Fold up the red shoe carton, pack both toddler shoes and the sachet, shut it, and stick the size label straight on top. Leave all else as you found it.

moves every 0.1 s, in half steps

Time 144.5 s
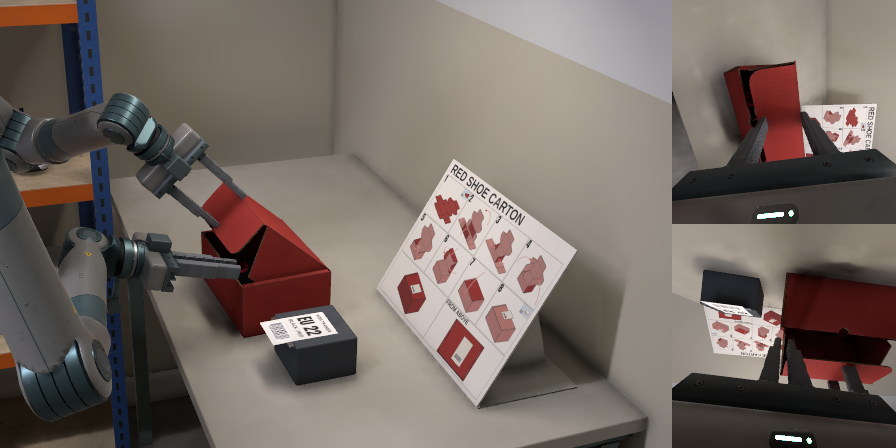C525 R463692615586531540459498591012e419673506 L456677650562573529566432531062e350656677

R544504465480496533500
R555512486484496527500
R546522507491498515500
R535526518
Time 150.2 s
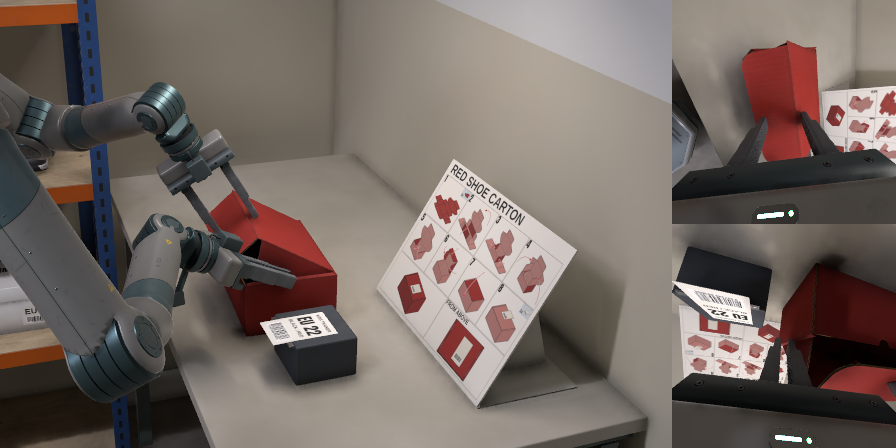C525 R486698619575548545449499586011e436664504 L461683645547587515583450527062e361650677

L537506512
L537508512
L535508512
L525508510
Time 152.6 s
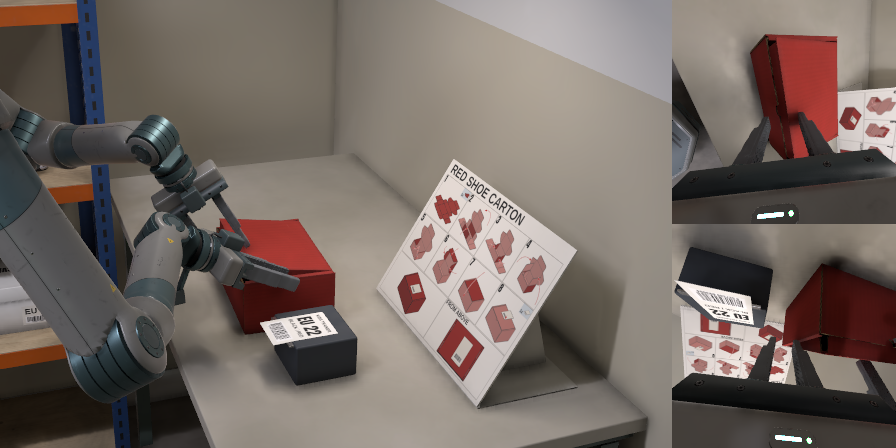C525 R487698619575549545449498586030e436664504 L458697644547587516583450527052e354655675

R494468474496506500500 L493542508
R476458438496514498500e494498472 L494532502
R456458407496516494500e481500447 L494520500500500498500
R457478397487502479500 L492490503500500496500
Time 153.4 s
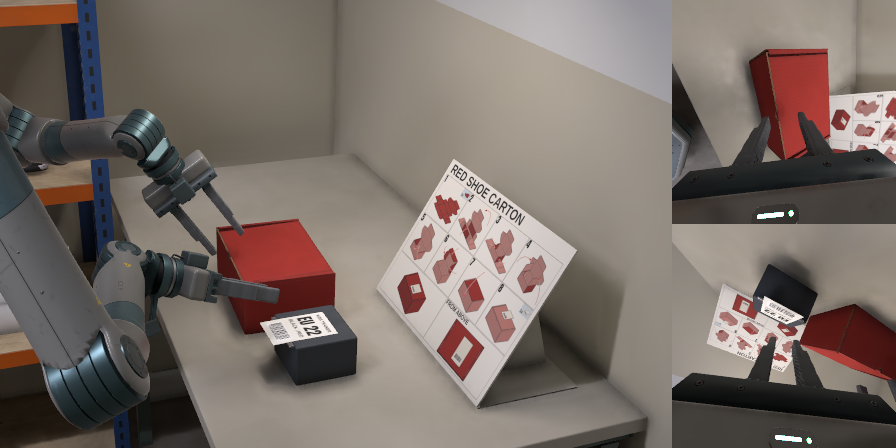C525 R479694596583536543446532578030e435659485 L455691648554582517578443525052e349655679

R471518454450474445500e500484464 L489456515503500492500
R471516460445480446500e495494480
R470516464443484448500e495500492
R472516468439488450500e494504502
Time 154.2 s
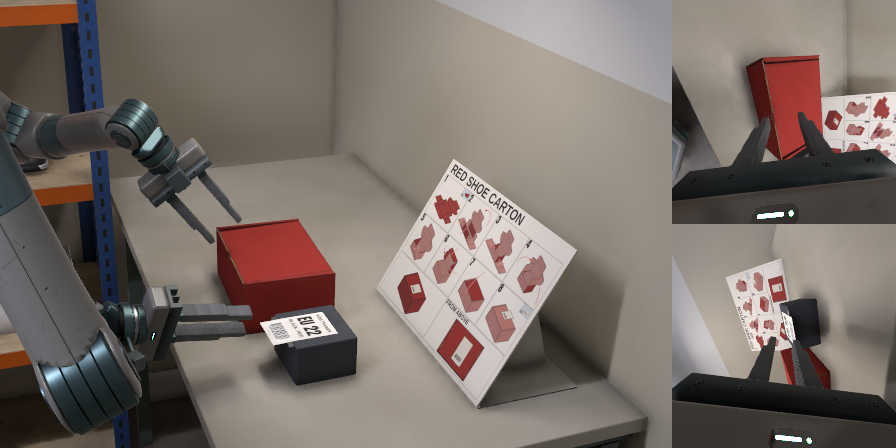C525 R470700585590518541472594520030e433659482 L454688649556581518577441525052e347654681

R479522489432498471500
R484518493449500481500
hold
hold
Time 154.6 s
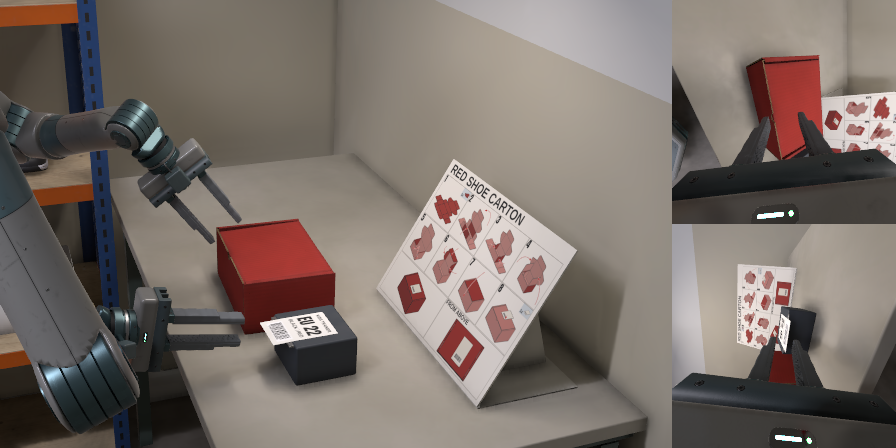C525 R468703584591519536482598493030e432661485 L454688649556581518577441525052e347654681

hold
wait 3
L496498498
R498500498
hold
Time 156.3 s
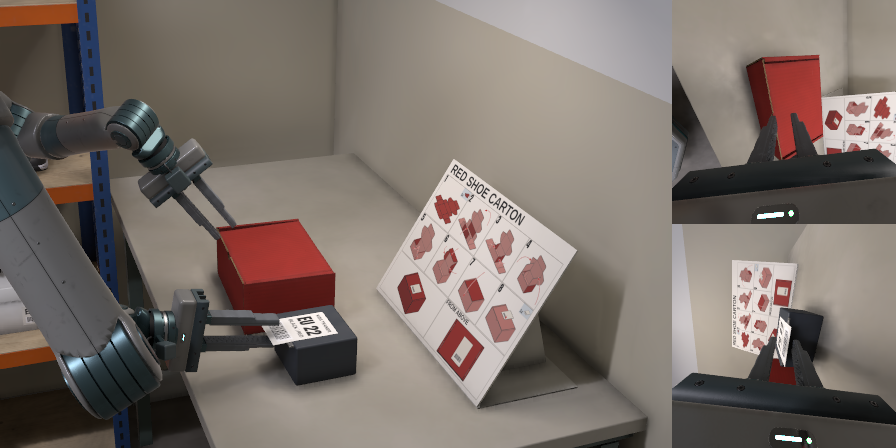C525 R482706590591519536482598493030e437659490 L454688649556581518577441525026e347654681

R500498500500498500500
R498498500
hold
hold
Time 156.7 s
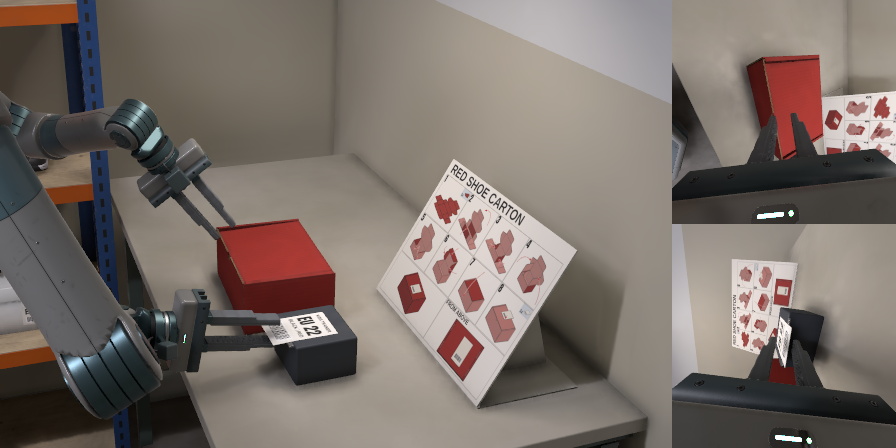C525 R482706590591519536482598493030e438659490 L454688649556581518577441525026e347654681

R498498500500500500470
hold
hold
hold
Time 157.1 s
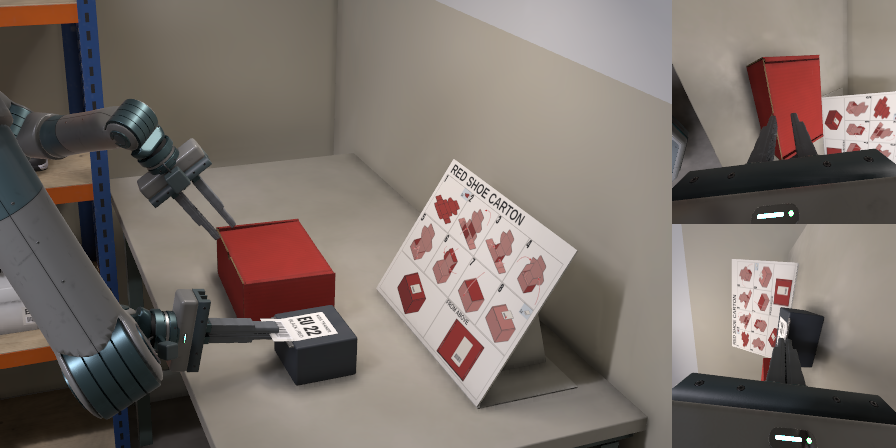C525 R482706590591519536482598493000e438659490 L454688649556581518577441525026e347654681

hold
hold
R496488500 L505504522476494492500
R494474498 L513506543451488487500
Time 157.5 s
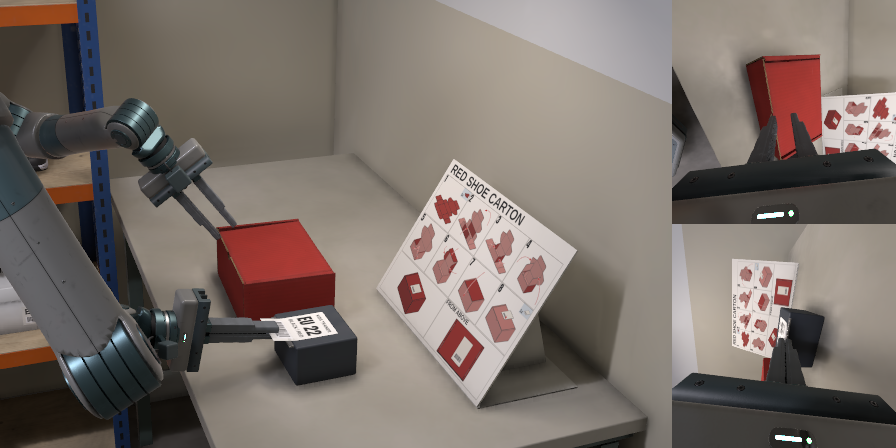C525 R482706590591519536482598493000e438659490 L455688649556581516577441526026e347654682

R488452495 L518504563433478490500
R478432493 L522494566428470497500
R469412488e513482479 L524484556431464510500
R462402492502500496500e513486485 L527482546437460520500
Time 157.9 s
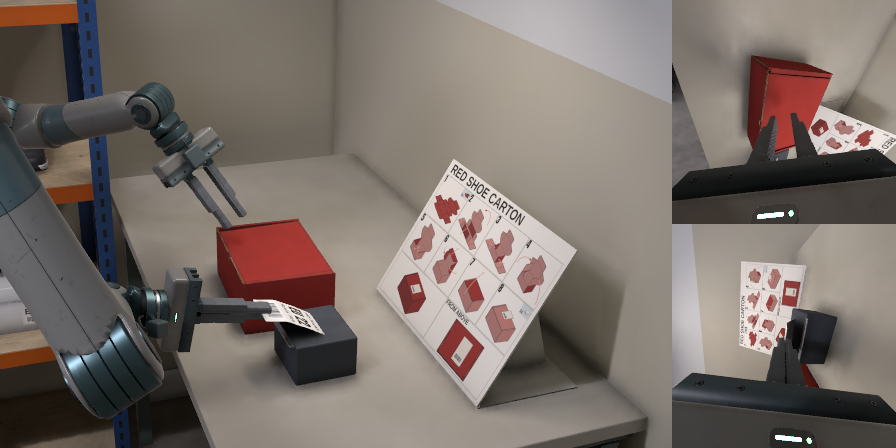C525 R478694589591520536482598493000e439657486 L459688661556582491567461563026e340653686

R462414530509496483500e501508520 L532478534444454526500
R463436578518492465500e486534565 L536478532450450531500
R464462620521492453500e471556612 L540480531460442533500
R465478640521496451500e463560642 L544482535468438532500
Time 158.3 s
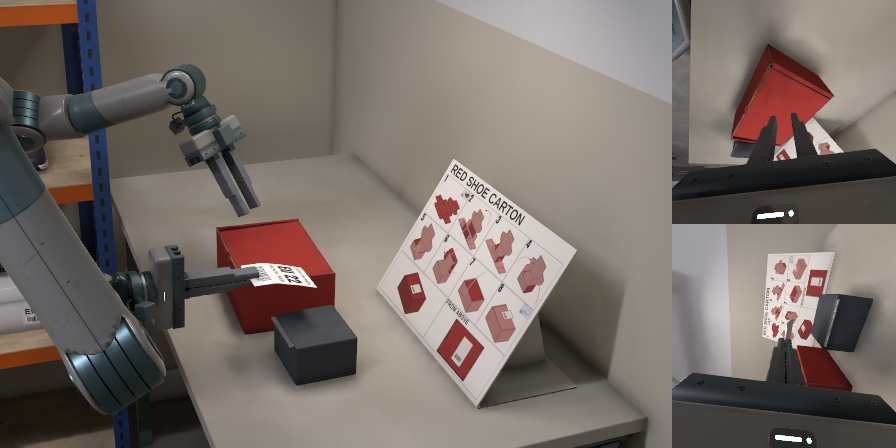C525 R474685598592503540497600500000e438660494 L464685666547586482552490585026e351649685

R468490646514504463500e455556659 L548484533478432531500
R474498647505510478500e453544665 L552488531486428527500
R482498649494514502500e455530663 L554492526495424520500
R492496648486516523500e459514660 L556498526503422512500
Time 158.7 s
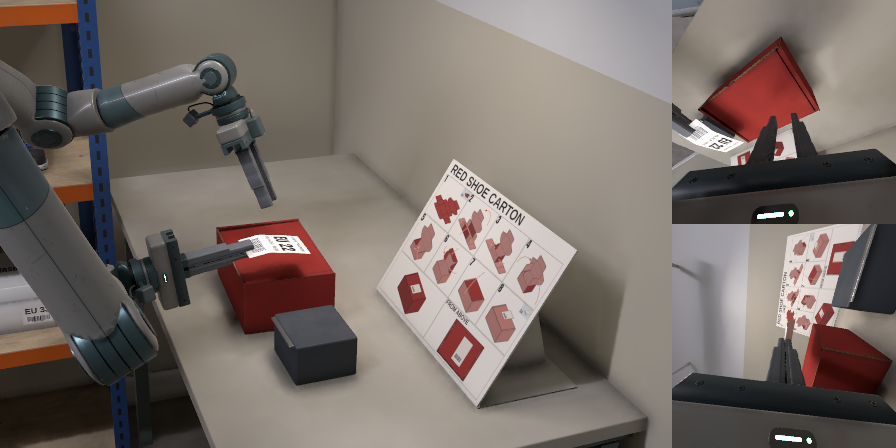C525 R470684626593488535512599503000e430669521 L475683672538592491508506599026e366645679

R505496643481512547500e473498643 L558502528510422503500
R512496627482506559500e488486621 L554506530512426495500
R510498587487502547500 L539504521512448493500
R503498544494498528500 L519502509508472495500
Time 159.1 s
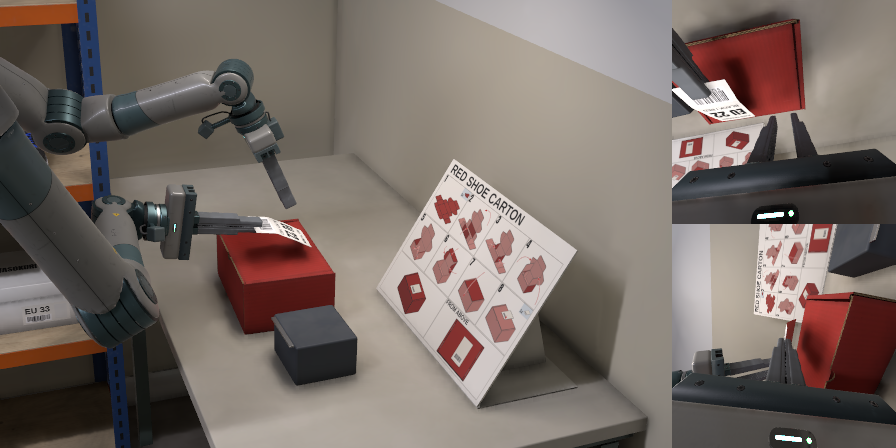C525 R471684646594517530484599494000e427668542 L483684676538592511470501596026e375644671

R499500512 L506498502
hold
hold
hold
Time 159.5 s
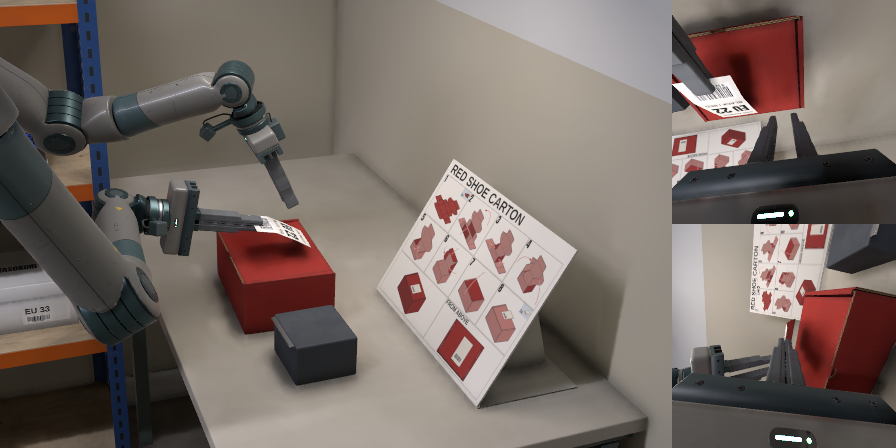C525 R471684647593520531481598494000e427668544 L484684677539591513469500595026e375644670

hold
R496514496500500498500 L510504467500500502500
R494530494 L522508435498500504500
R491544491 L534512406498500506500
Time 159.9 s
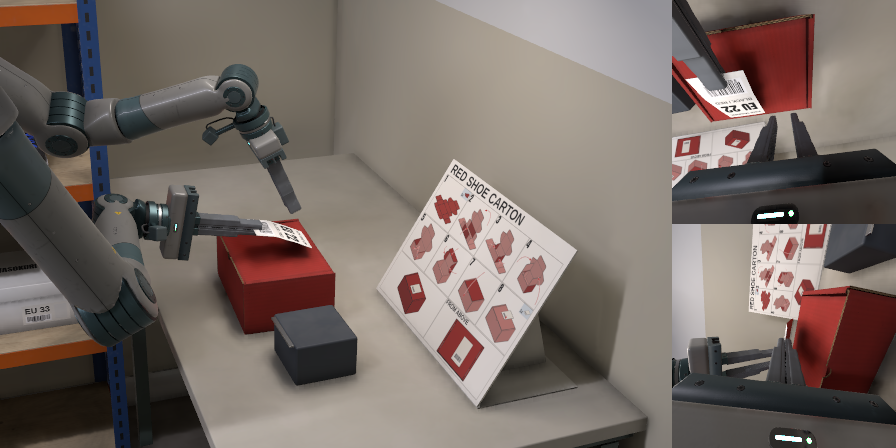C525 R471687647593519531482598494000e426668543 L486686671537592512469500595026e377644667

R491546491 L534512406498500506500
R486546493 L525508431
R486542495 L513508461
R488528497 L508530466498500504500
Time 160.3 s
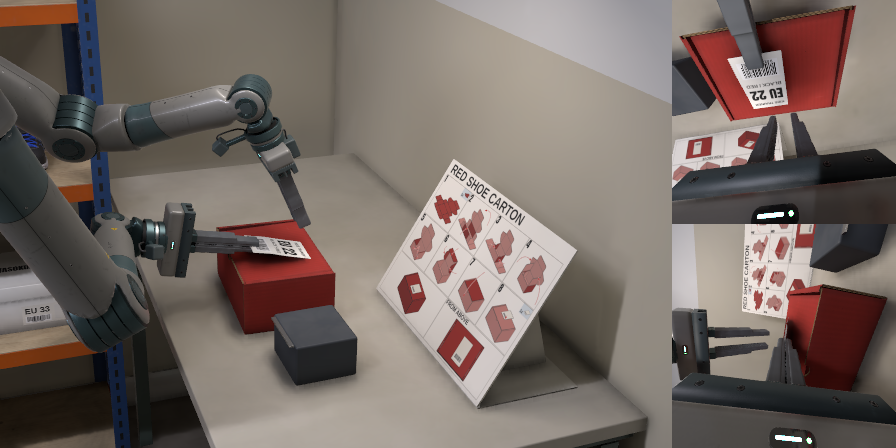C525 R470694646593519531482598494000e423670543 L490687660535593512469500595026e383643660

L511554459498500506500
L511562459
L506548472
L501530490
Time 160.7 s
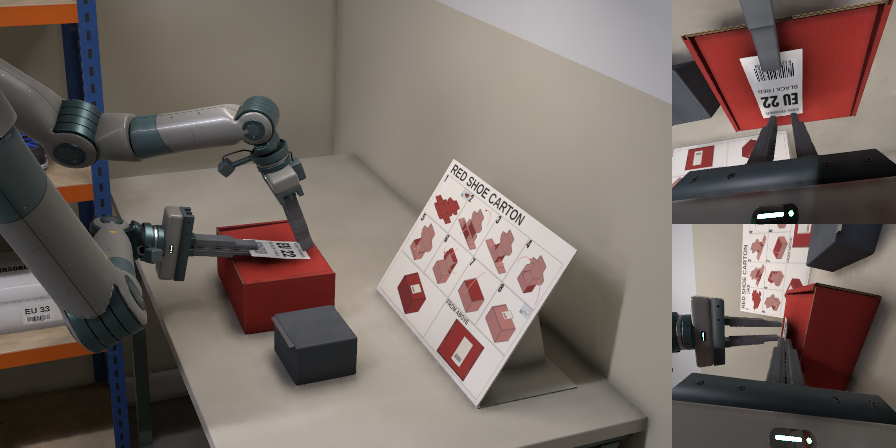C525 R469696646593519531482598494000e422670543 L492697654532594511469500595026e386644654

L498518498
L498510502
hold
hold
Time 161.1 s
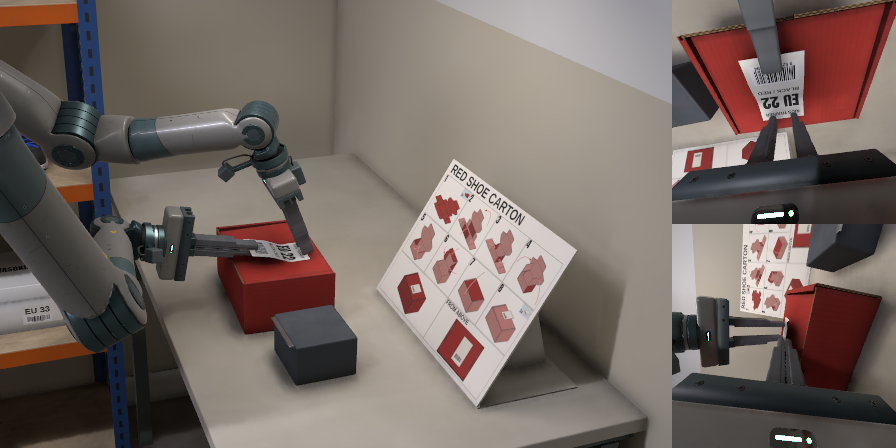C525 R469696646593519531482598494000e423670543 L492698654533594511469500595026e385644653

hold
R494494500500500500514
R494492500
R492490499 L496506500
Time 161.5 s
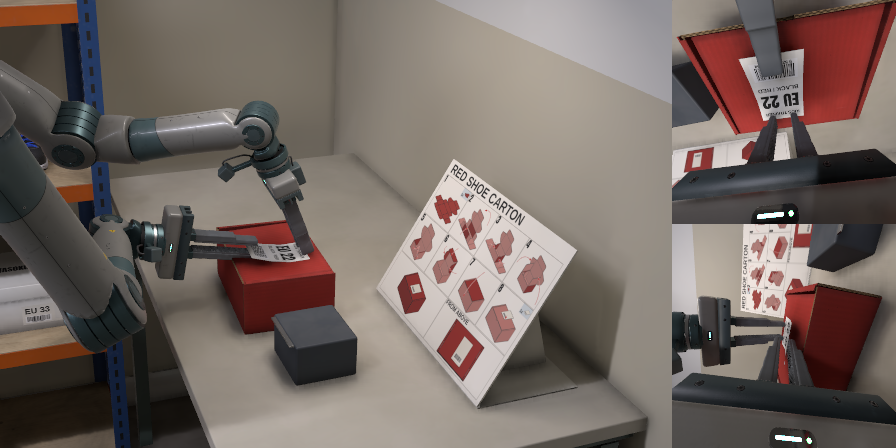C525 R469695646593519531482598494014e422670543 L492698654533594511469500595026e385644653

R492490497
R480490493
R465492486
R439496478e479512489
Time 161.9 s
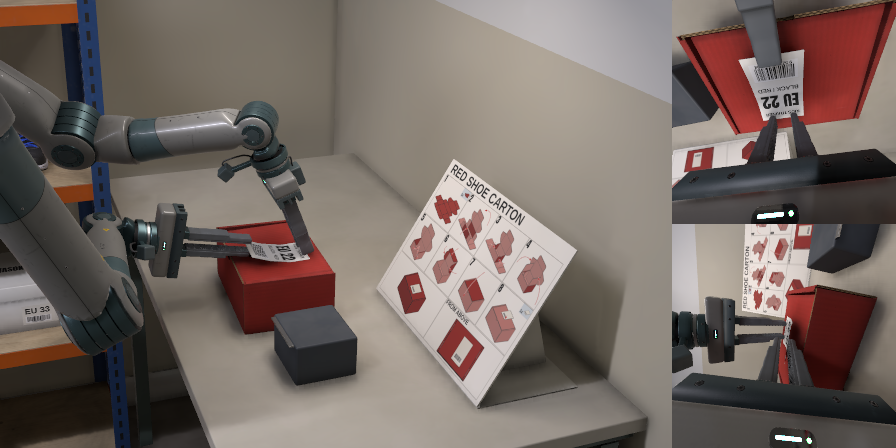C525 R465694644593519531482598494014e421671542 L492698654533594511469500595026e385644653

R424506473e469516488
R431534477e464516492
R457562485e466514498
R490566497
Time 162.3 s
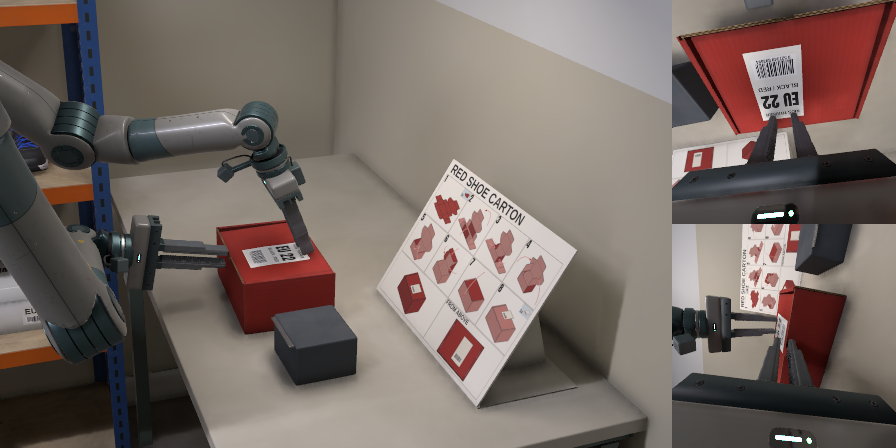C525 R455700641593519531482598494014e416673540 L492698654533594511469500595026e385644653

R512550505 L494506500
R516526505 L474506492
L451506485
L429508477
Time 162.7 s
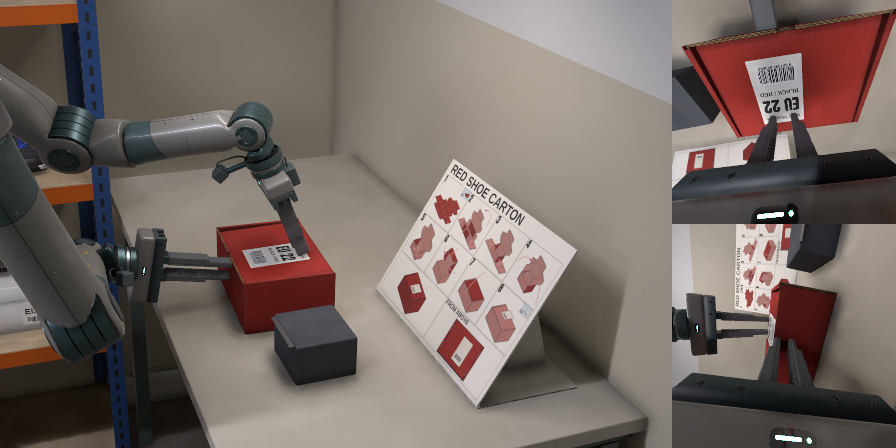C525 R457705642593518531483598494014e415674541 L488699653534594511469500595026e383647654

L419508475
L419508475500500500500
L421508475
L421508475
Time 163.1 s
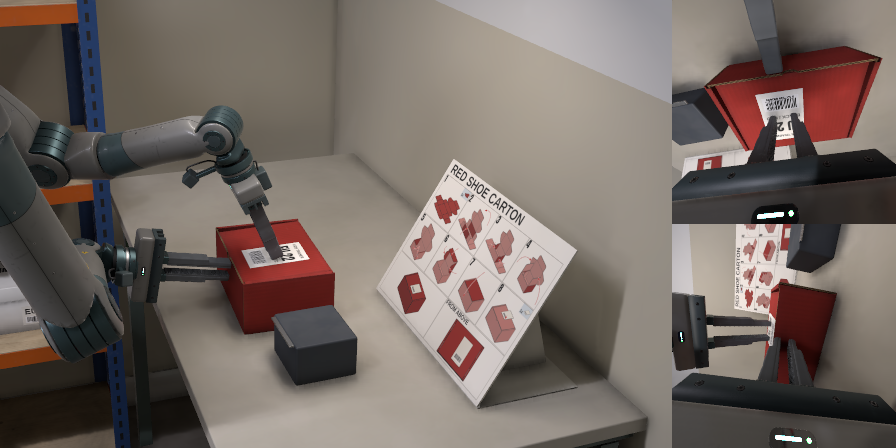C525 R457705642593519531482598494014e415674541 L476699649535593512469500595026e372655655

L425506475500500502500
L441492480500500498500
L461478487502500494500
L482476495502500494500
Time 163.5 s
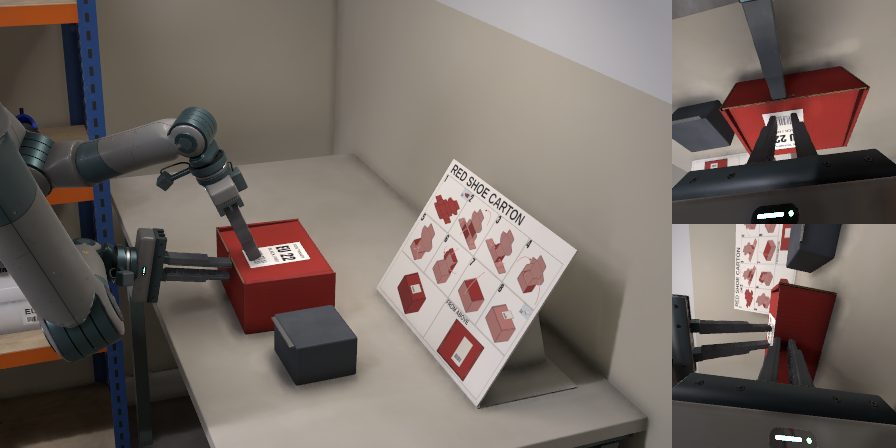C525 R457705642593519531482598494014e415674541 L467697646538592512469500595026e363661656

hold
L498494498
hold
hold
hold
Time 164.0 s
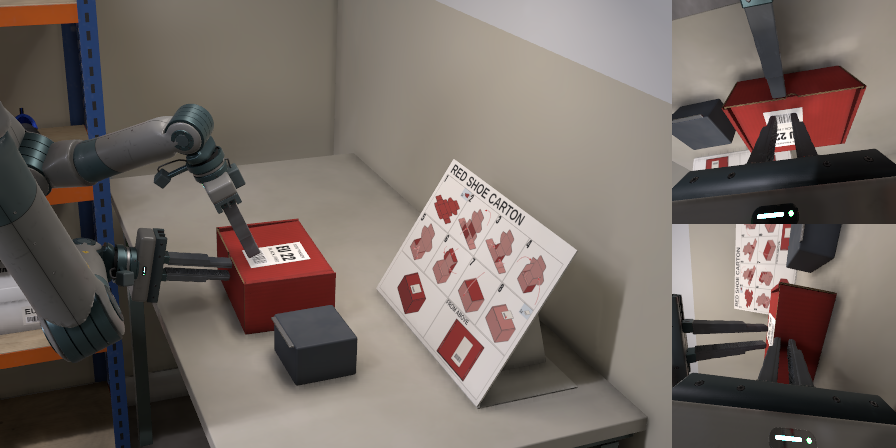C525 R457705642593519531482598494014e415674541 L467696646538592513469500595026e363661657

R477486484500500500540 L491476507500500496540e493496518
R460474465500500500540 L485456521503500492540
R459454425500500500535 L468448556503500492529
R479438388e525504399 L452454587500500498500
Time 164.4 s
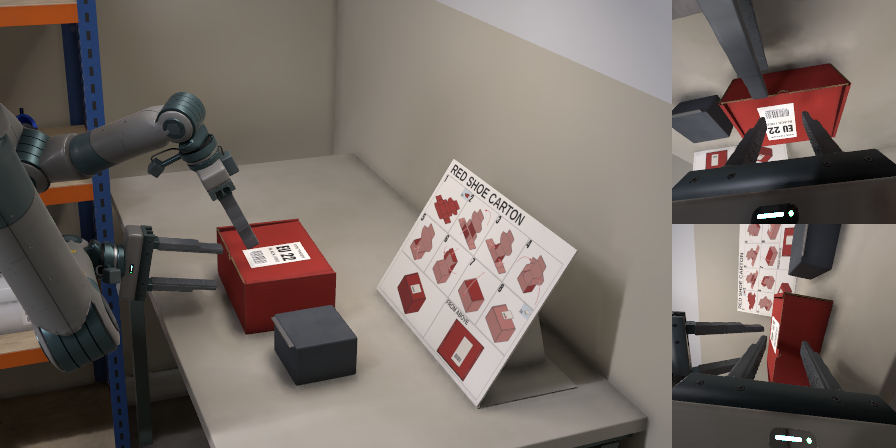C525 R452700635593519531482598494070e414675536 L464690652541590514469500595066e361660660

R507426366e546494377 L441462610
R529420360e559482372 L440462618
R547420363e563470372 L440460620
R552422373e560464380 L442456620
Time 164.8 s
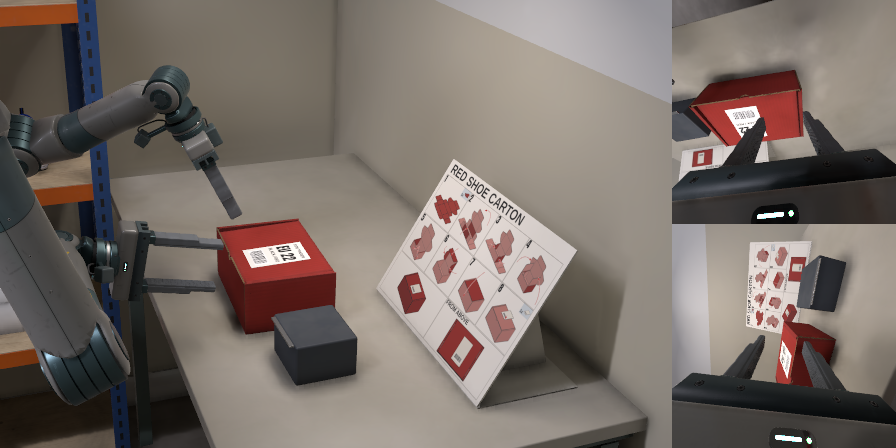C525 R456688612593520531481598493070e422673515 L454684671541590513469500595070e351658673

R540444410e544470417 L442452618
R521468451 L447454611
L461466580
hold
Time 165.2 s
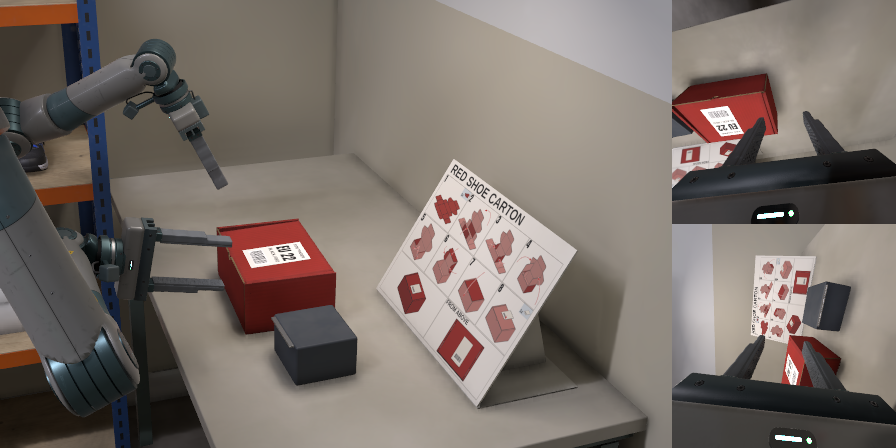C525 R460682603593519531482598493070e428669503 L446677689541590513469500595070e343653685

L493494512
hold
hold
hold
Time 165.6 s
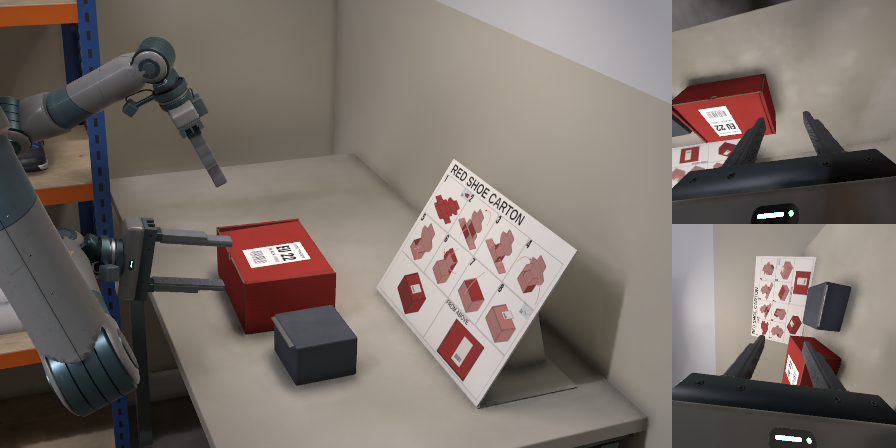C525 R460682603593519531482598494070e428669504 L446677689540591513469500595070e343653685

hold
L500498498
hold
hold
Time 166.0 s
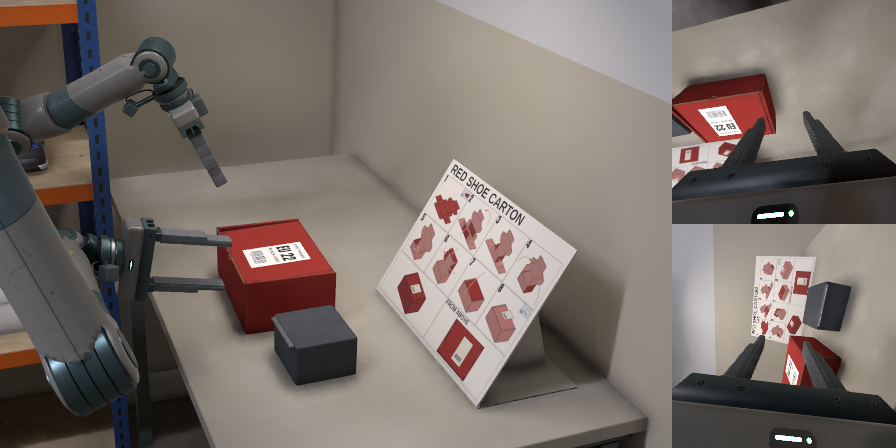C525 R460682604593519531482598494070e428669504 L446677689540591513469500595070e343653685

L498498498
hold
hold
hold
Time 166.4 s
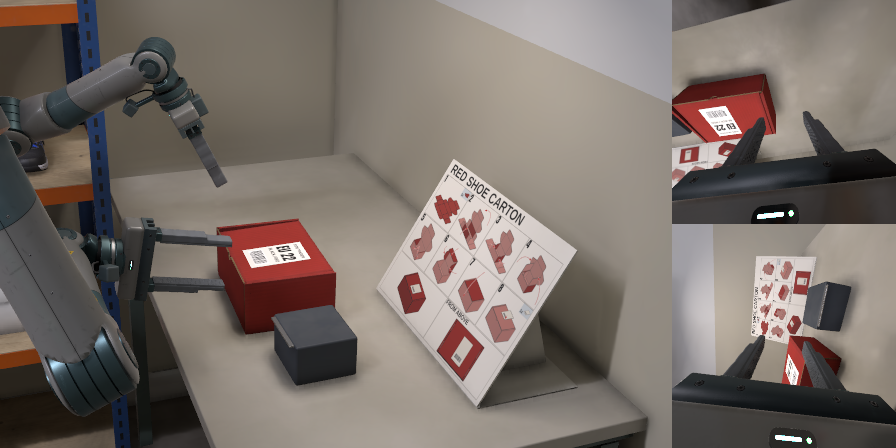C525 R460682603593519531482598494070e428669504 L446677689540591513469500595070e343653685

hold
hold
